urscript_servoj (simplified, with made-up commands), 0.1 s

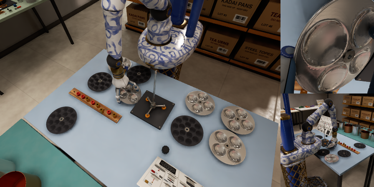R joints 8 44 0 125 13 12 -94, 410 -38 802, -1 5 -100, 28 96 4, 99, tips 0 -21 147, 70 44 144, -58 37 145. Torso joints 585. Base. Camera 783 338 1515, -48 -33 -82, -53 85 -3
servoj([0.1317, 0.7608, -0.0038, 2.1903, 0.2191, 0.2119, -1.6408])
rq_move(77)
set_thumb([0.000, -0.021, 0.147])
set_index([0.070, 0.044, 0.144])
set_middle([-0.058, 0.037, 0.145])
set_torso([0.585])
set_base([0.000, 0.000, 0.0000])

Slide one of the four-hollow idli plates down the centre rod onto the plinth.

servoj([0.0660, 0.7526, -0.0527, 2.2002, 0.2116, 0.2053, -1.6135])
rq_move(108)
set_thumb([0.000, -0.016, 0.147])
set_index([0.065, 0.032, 0.148])
set_middle([-0.047, 0.033, 0.148])
set_base([0.000, 0.000, 0.0004])
